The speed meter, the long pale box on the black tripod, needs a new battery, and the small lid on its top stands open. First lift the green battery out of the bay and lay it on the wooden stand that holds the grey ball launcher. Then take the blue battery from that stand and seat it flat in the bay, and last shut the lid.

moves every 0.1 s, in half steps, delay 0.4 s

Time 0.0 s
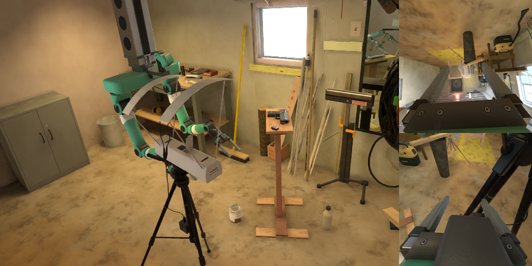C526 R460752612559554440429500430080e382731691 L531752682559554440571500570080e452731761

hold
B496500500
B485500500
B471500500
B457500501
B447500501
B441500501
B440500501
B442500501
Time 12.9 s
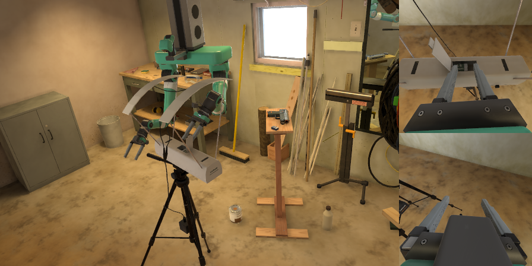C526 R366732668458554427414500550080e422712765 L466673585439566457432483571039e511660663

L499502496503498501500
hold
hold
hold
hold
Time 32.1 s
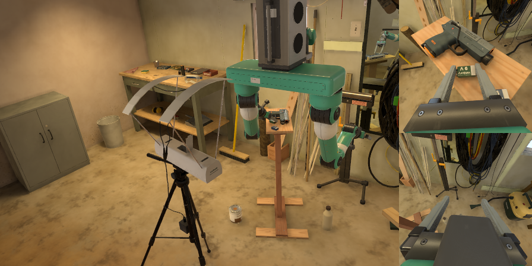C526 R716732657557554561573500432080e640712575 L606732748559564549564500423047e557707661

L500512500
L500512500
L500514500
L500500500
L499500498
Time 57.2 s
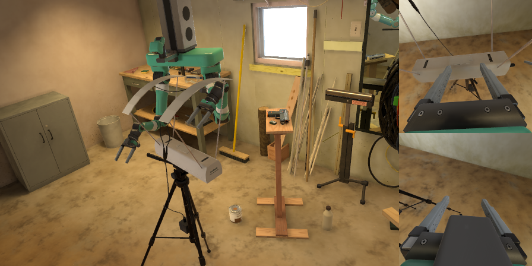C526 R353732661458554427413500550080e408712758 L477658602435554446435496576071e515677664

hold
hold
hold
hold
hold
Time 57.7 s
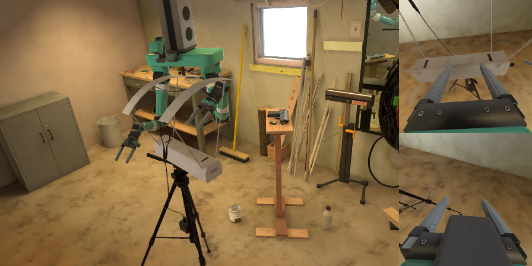C526 R353732661458554427413500550080e408712758 L477658602435554446435496576071e515676664

hold
hold
hold
hold
hold
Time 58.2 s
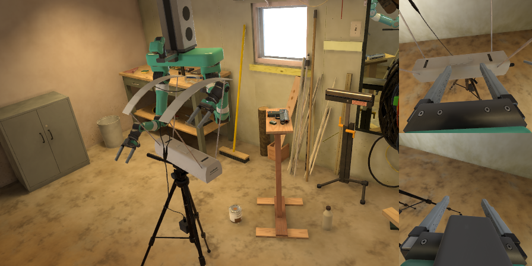C526 R353732661458554427413500550080e408712758 L477658602435554446435496576071e515676664

done
